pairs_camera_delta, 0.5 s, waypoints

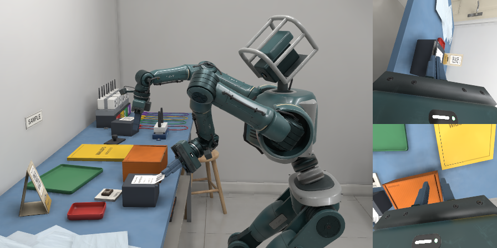R -212 10 1728, -19 95 24, 7 -23 97, 30. L -69 167 1393, -72 54 -44, -51 -84 -19, 0. Base. Camera 590, -1 -97 -24

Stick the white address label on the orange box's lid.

R: position x=+0 y=+0 z=+0 | L: position x=-2 y=-91 z=-17 rotation rx=+0.1 ry=+0.7 rz=-0.9 grip=-1 | base forward=+0 left=+0 turn_left=+0.0
